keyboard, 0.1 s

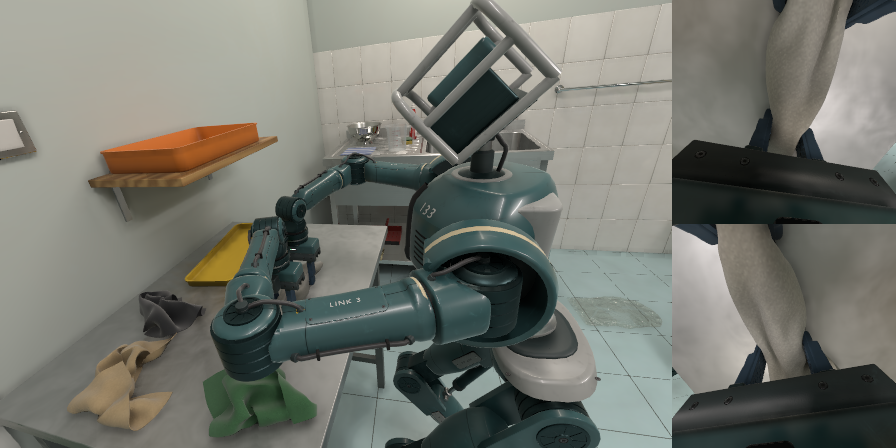R -144 492 718, -1 100 -1, -96 -1 28, 47. L -176 492 604, 0 100 1, 96 1 -27, 29. Base. Camera 1330, -4 42 91, 99 10 0

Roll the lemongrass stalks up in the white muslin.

R> x2 L> x1
